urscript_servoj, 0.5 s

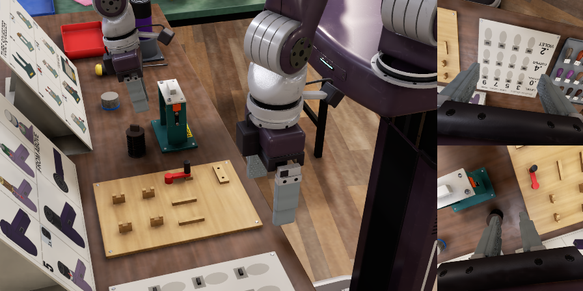R joints -5 39 31 77 8 43 8, 459 -129 151, -17 8 -98, 17 98 5, 32. L joints 26 10 32 107 0 31 -26, 356 332 250, 0 0 -100, 0 100 0, 94. Torso joints 869. Base. Camera 602 916 767, -23 -79 -57, -96 29 0
servoj([-0.0939, 0.6827, 0.5378, 1.3445, 0.1460, 0.7474, 0.1427]) # right
rq_move(169) # right
servoj([0.4529, 0.1664, 0.5520, 1.8762, 0.0061, 0.5492, -0.4582]) # left
rq_move(0) # left
set_torso([0.869])
set_base([0.000, 0.000, 0.0000])

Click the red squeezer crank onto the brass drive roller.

servoj([-0.1712, 0.8021, 0.5316, 1.2196, 0.1625, 0.8181, -0.9006]) # right
